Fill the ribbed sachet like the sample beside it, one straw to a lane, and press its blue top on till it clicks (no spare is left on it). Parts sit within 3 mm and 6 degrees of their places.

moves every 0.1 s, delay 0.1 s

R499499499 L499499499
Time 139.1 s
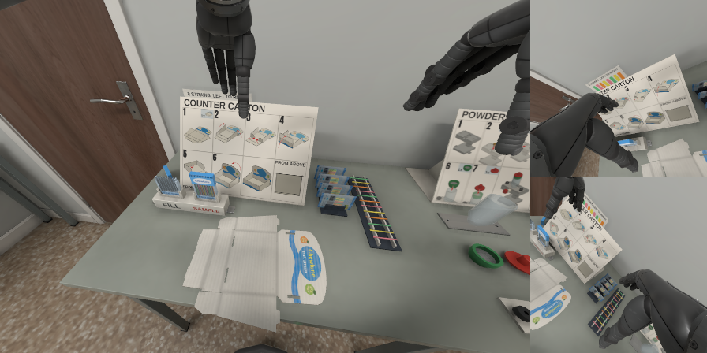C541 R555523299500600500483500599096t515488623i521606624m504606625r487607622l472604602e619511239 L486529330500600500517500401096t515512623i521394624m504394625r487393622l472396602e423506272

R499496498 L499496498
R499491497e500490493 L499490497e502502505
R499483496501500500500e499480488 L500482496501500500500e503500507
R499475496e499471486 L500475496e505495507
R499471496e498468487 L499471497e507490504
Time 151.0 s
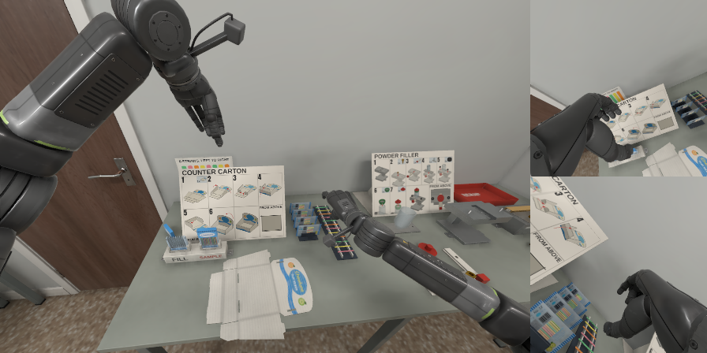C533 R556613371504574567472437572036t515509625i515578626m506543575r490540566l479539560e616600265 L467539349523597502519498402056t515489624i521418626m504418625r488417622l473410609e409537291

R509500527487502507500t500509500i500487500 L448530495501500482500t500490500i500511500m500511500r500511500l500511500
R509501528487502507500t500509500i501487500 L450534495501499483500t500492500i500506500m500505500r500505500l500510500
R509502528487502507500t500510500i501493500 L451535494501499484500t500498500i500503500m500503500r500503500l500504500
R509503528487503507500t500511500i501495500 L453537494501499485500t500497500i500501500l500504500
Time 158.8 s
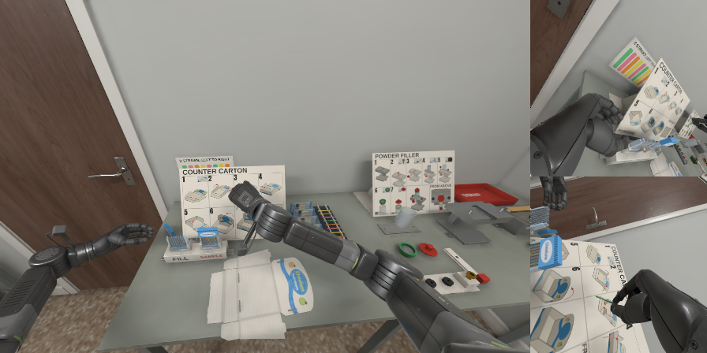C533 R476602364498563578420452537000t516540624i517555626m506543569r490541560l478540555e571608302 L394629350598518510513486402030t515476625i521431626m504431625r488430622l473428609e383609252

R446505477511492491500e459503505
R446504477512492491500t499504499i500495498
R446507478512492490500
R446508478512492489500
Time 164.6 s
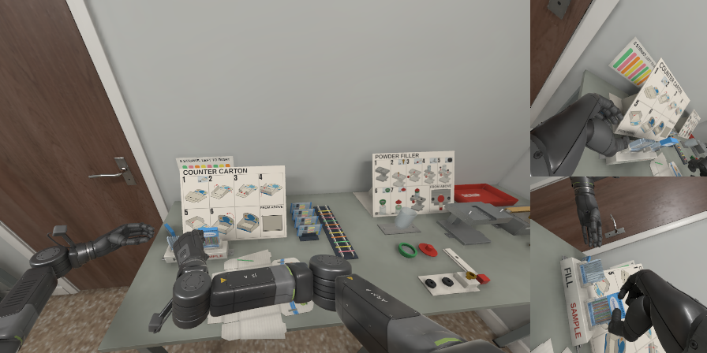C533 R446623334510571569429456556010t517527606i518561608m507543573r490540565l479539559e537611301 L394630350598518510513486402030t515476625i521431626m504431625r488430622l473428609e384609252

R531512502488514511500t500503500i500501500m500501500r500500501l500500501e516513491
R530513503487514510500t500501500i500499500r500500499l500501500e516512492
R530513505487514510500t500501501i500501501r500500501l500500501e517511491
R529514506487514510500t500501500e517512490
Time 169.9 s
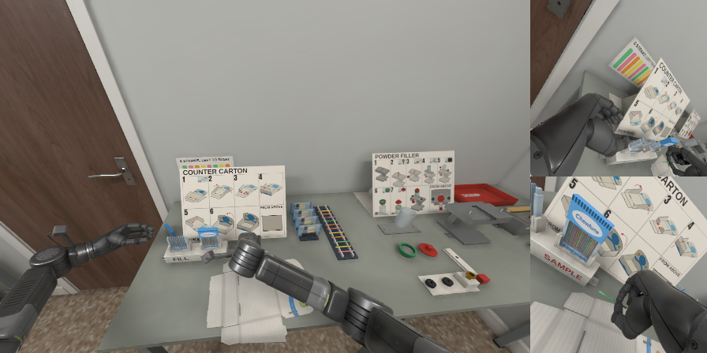C533 R480646342500599514491486599000t518540606i519553607m507544565r490541558l479540553e555625288 L394630350598518510513486402030t515476625i521431626m504431625r488430622l473428609e384609252

R483475497513484497500
R480477497513483497500
R478477497513483496500
R477479497514484495500
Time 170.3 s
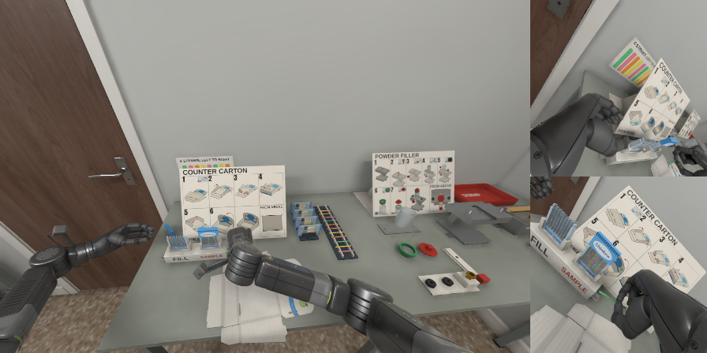C533 R473637342499595531469470590000t518540606i519553607m507544565r490542558l478541552e556622292 L394629350598518510513486402030t515476625i521431626m504431625r488430622l473428609e384609252

R475479497514485494500
R473480497514485494500
R473481497513485494500
R472482497513485493500e487486513
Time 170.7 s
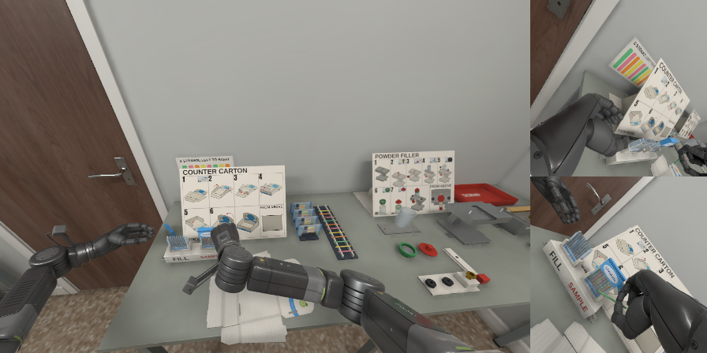C533 R464630342499589546452460578000t518540606i519553607m507544565r490542558l478541552e553618296 L394629350598518510513486402030t515476625i521431626m504431625r488430622l473428609e384609252

R471484497514486492500e485484514
R470484498514486491500
R470486498514487491500
R470486499514487490500
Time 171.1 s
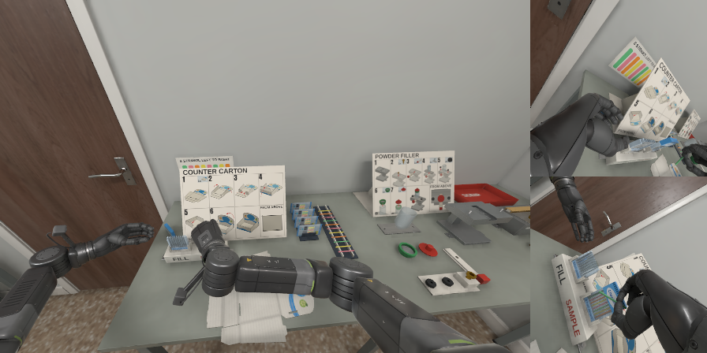C533 R453624342498580560434454559000t518540606i519553607m507544565r490542558l478541552e548613301 L394629350598518510513486402030t515476625i521431626m504431625r488430622l473428609e384609252

R470488499514488490500
R470488499513488489500
R471490499513488488500
R472491500514489488500
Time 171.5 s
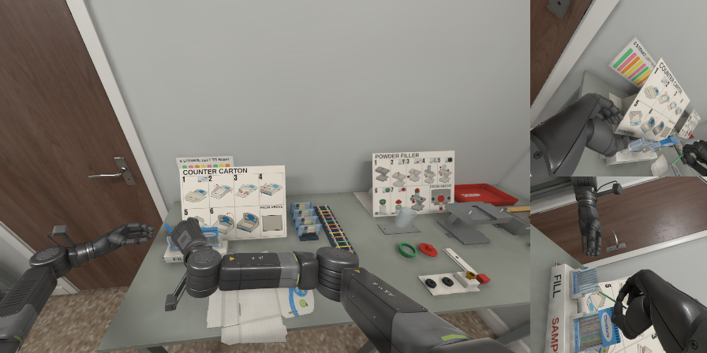C533 R439618343498566575418457536000t518540606i519553607m507544565r490542558l478541552e540607305 L394629350598518510513486402030t515476625i521431626m504431625r488430622l473428609e384609252

R473492500514489488500e479480507
R474493501514490487500e478479506
R476494502514491487500e479480505
R477497502514492486500
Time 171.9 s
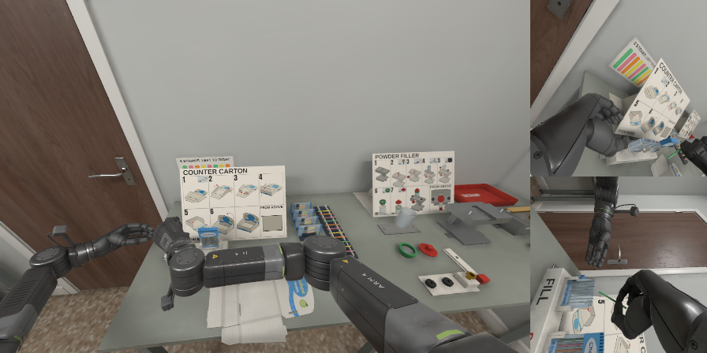C533 R428616344497552585407467517000t518540606i519553607m507544565r490542558l478541552e532600307 L394630350598518510513486402030t515476625i521431626m504431625r488430622l473428609e384609252

R479498502513492486500
R481498503513493486500
R484499504514493485500
R487501505514494485500e484494496
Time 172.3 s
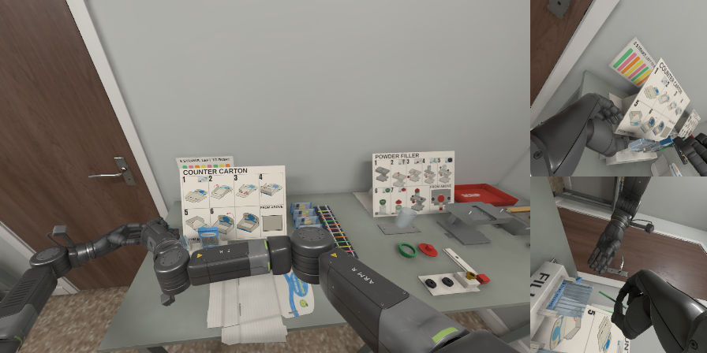C533 R420615345497537593401484503000t518540606i519553607m507544565r490542558l478541552e524594308 L394630350598518510513486402030t515476625i521431626m504431625r488430622l473428609e384609252

R489502506513495485500e486500494
R493504506510497489500e489504494
R495503506507498493500e492504495
R498503505503499497500e496505495
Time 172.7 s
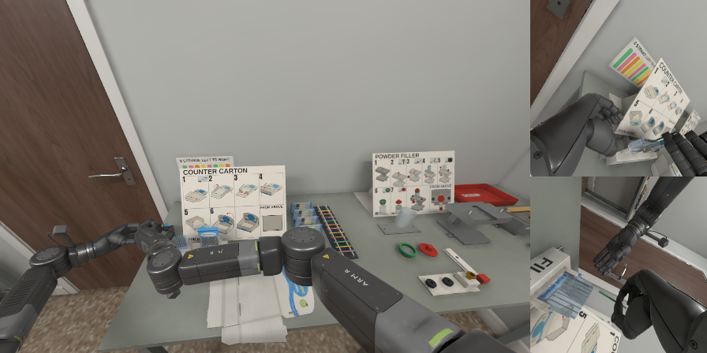C533 R416615348497522598400502496000t518540606i519553607m507544565r490542558l478541552e519592307 L394629350598518510513486402030t515476625i521431626m504431625r488430622l473428609e384609252

Re498506495
Rt499502499i501496497r499501500
hold
hold
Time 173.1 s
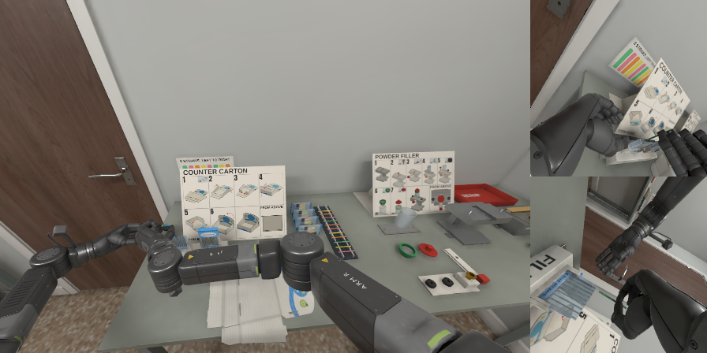C533 R415616349497521598400504496000t518540606i519553607m507544565r490542558l478541552e519595305 L394630350598518510513486402030t515476625i521431626m504431625r488430622l473428609e384609252

R501498500501500498500
R501498500501500495500
R501500500
R501504499
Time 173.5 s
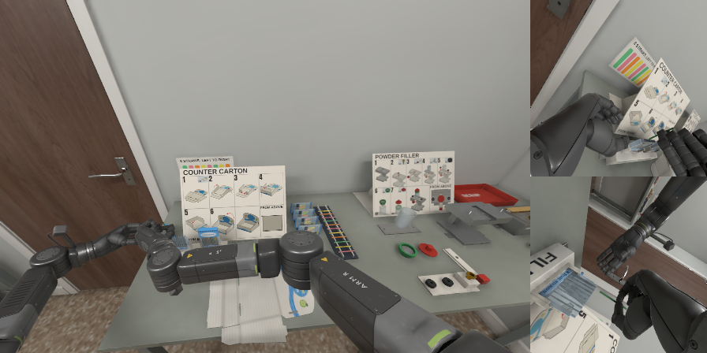C533 R415616350497520598400508496000t517539606i519553607m507544565r490542558l478541552e518594305 L394630350598518510513486402030t515476625i521431626m504431625r488430622l473428609e384609252

R502507499
R501507499
R501508499
R501509499
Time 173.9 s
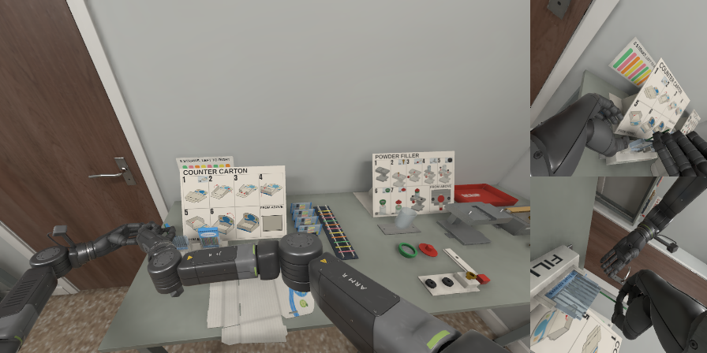C533 R415619350498520598400508496000t517539606i519553607m507544565r490542558l478541552e518595305 L394630350598518510513486402030t515476625i521431626m504431625r488430622l473428609e384609252

R502511499
R502512499
R501509499
R501504499
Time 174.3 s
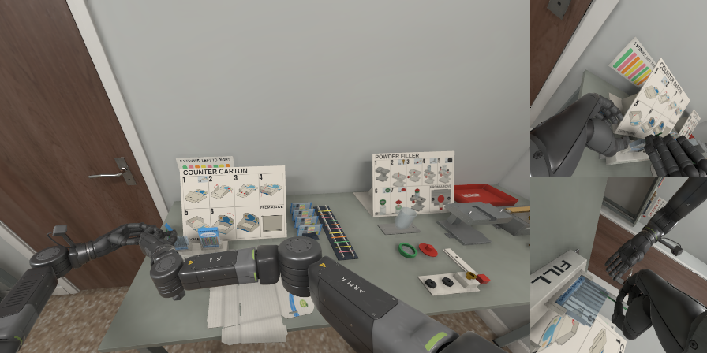C533 R415624349497520598400508496000t517539606i519553607m507544565r490542558l478541552e518597303 L394630350598518510513486402030t515476625i521431626m504431625r488430622l473428609e384609252

hold
hold
hold
Rt500501499i500498499
Rt499500500i500499500
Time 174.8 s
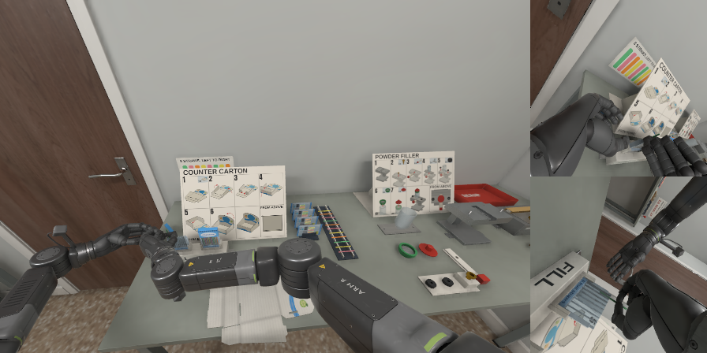C533 R415624349497520598400508496000t517539606i519553607m507544565r490542558l478541552e517598303 L394630350598518510513486402030t515476625i521431626m504431625r488430622l473428609e384609252

Rt500499500i500501500
Rt500498500i500502500
Rt501497500i500503500
Rt500494500i499507500m500499504r500500502l500499502
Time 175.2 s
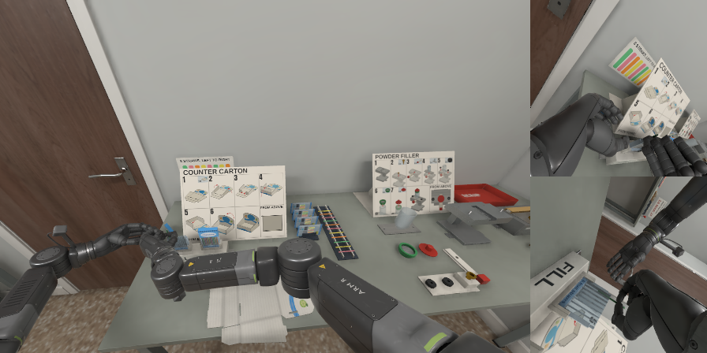C533 R415624349497520598400508496000t517538606i519554607m507544565r490542558l478541552e517598303 L394630350598518510513486402030t515476625i521431626m504431625r488430622l473428609e384609252

Rt500496500m500500506r500500504l501497503
Ri499505500m500500506r500500504l501498505
Ri499502501m499500505r500498505
Ri500501501m499500502l500500503
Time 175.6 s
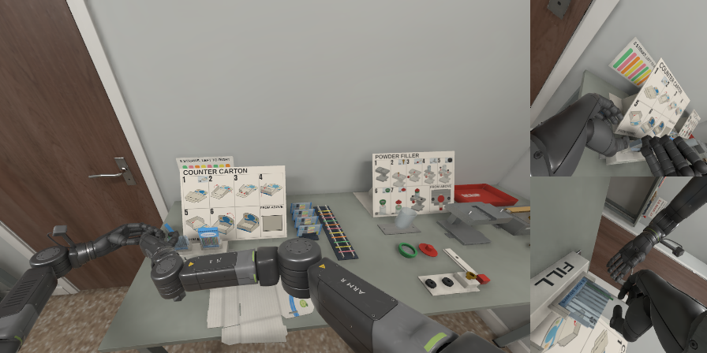C533 R415624349498520598400508496004t517533606i518561607m507544570r490542561l479539556e517598303 L394630350598518510513486402030t515476625i521431626m504431625r488430622l473428609e384609252

R501498497t500494501i499506501m500500502r500499503
R502496492t500491501i499508500l500500502
R502492486t500493500
R502487481
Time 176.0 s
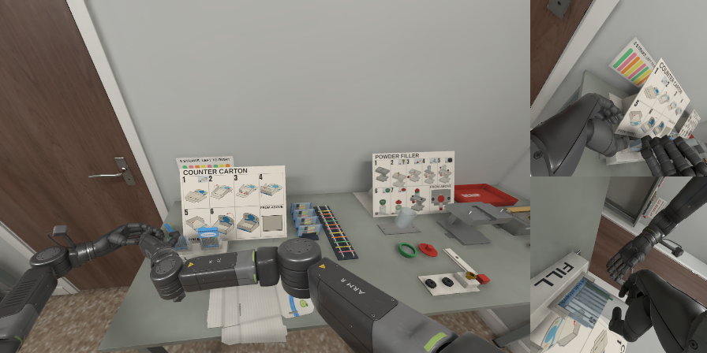C533 R415624348497520598400508496012t517528607i517567608m506543574r490540565l478539559e518598303 L394630350598518510513486402030t515476625i521431626m504431625r488430622l473428609e384609252

R502482479
R502477478
R502476481
R502477484
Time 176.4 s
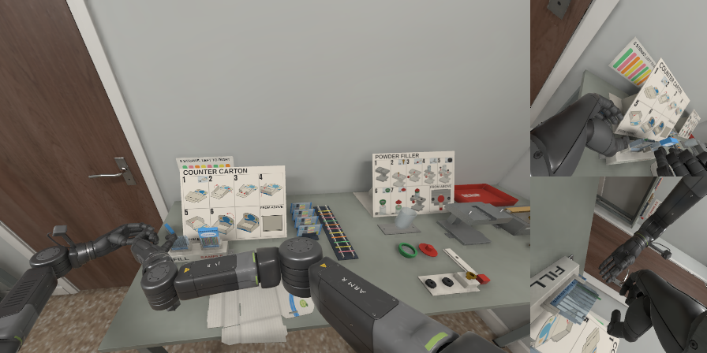C533 R415620342497520598400508496017t517525606i517570608m506543574r490541566l478539560e518597304 L394630350598518510513486402030t515476625i521431626m504431625r488430622l473428609e384609252

R502483490e497492503
R501490495
hold
hold
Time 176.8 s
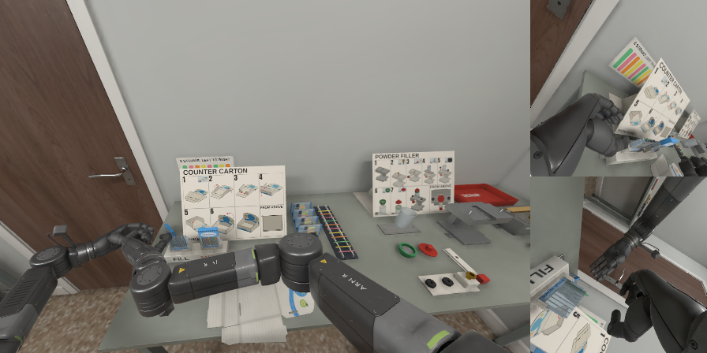C533 R416612337497520598400508496017t517525606i517570608m506543574r490541566l478539560e518595305 L394630350598518510513486402030t515476625i521431626m504431625r488430622l473428609e384609252

hold
Rt500499501i500501502
Rt501494508i499508510
Rt501482516i498521516
Rt501472516i499528513
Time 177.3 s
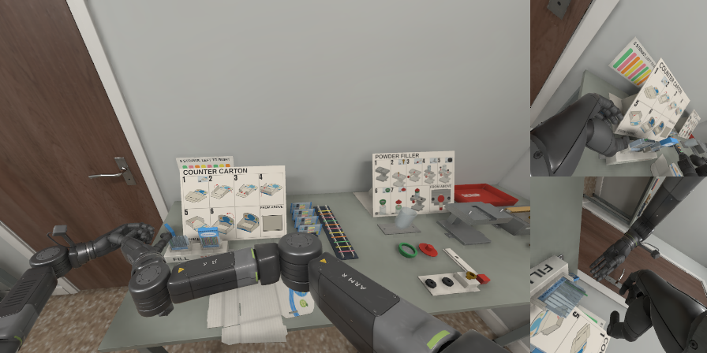C533 R416612337498520598400508496024t518521612i516576616m506543574r490541566l478539560e517594305 L394629350598518510513486402030t515476625i521431626m504431625r488430622l473428609e384609252

Rt498471508i500522505
Rt498483500i501512499
Rt497492498i500505498
Ri500503499
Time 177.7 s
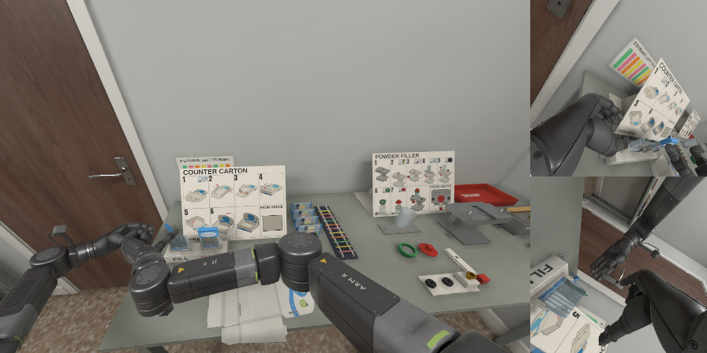C533 R416612337498520598400508496068t516490623i515603624m506543574r490541566l478539560e517594305 L394630350598518510513486402030t515476625i521431626m504431625r488430622l473428609e384609252

hold
Rt500499500
hold
R504498498t501505502i500489502
R510497496t500511502i500484502
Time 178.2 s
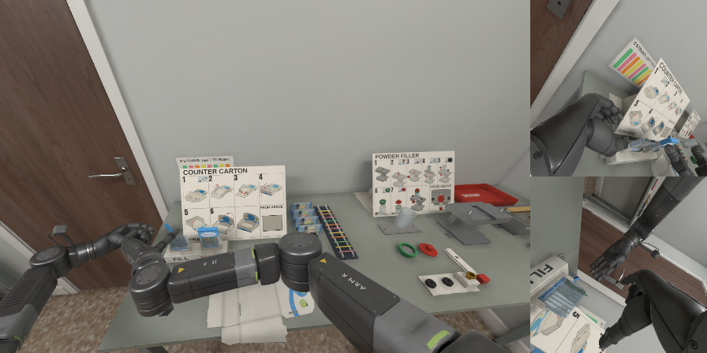C533 R416612337498520598400508496072t515487623i515606624m506543574r490541566l478539560e517594305 L394630350598518510513486402030t515476625i521431626m504431625r488430622l473428609e384609252

R518495497499500502500t500513501i500485501
R526495500496500506500t500511500i500489500
R534495506493502510500t500509500i500489500
R539496509490503513500t500511500i500489500
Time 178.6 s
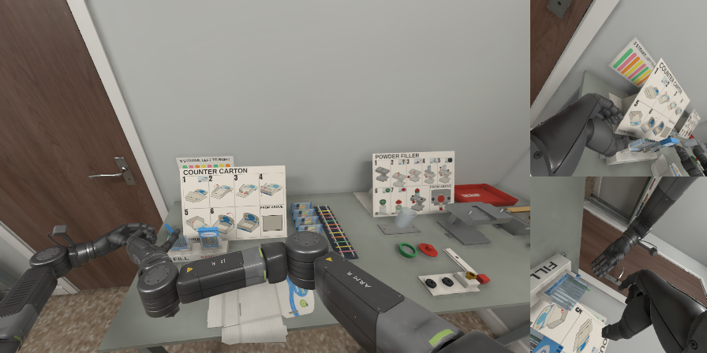C533 R421611336497522598400505496049t515502625i515587626m506543574r490541566l478539560e523596307 L394630350598518510513486402030t515476625i521431626m504431625r488430622l473428609e384609252

R544495513487505515500t500511500i500489500e542511506
R548496515486507516500t500509500i500488500e545510504
R552496518486508515500t500509500i500487500
R555496519487509514500t500509500i500487500
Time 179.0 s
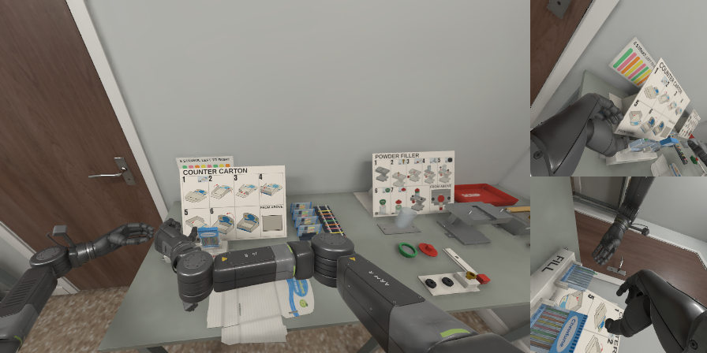C533 R437610341497536593401486502029t515514625i515573626m507543574r490541566l478539560e539600309 L394630350598518510513486402030t515476625i521431626m504431625r488430622l473428609e384609252

R558496521487510514500t500510500i500493500
R559497522487511513500t500511500i500495500e549505495
R558498523487511513500t500512500e548501494
R558498524487511512500t500503499i501494499
